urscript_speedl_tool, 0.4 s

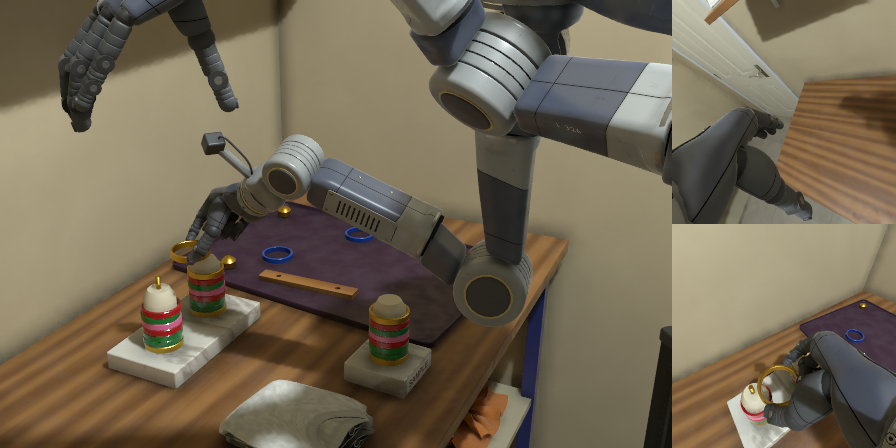R -216 528 1138, -60 79 -12, -19 0 98, 36, tips 15 12 124, 15 82 125, 6 45 66, -10 42 58, -22 41 52. L -148 182 668, 0 100 0, 95 0 30, 96, tips 15 12 123, 21 -106 124, 4 -106 125, -13 -107 122, -28 -104 102. Base. Camera 721, 0 40 92, 100 1 0

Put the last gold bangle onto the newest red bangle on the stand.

speedl(in_tool([-0.014, -0.001, 0.018, 0.00, 0.00, 0.00]), a=5) # right
rq_move(199) # right
set_thumb([0.003, 0.000, 0.000]) # right
set_index([0.000, 0.000, 0.000]) # right
set_middle([0.000, 0.000, 0.000]) # right
set_ring([0.000, 0.000, 0.000]) # right
set_little([0.000, 0.000, 0.000]) # right
speedl(in_tool([0.000, 0.000, 0.000, 0.00, 0.00, 0.00]), a=5) # left
rq_move(0) # left
set_thumb([0.000, 0.000, 0.000]) # left
set_index([0.000, 0.000, 0.000]) # left
set_middle([0.000, 0.000, 0.000]) # left
set_ring([0.000, 0.000, 0.000]) # left
set_little([0.000, 0.000, 0.000]) # left
set_base([0.000, 0.000, 0.000])
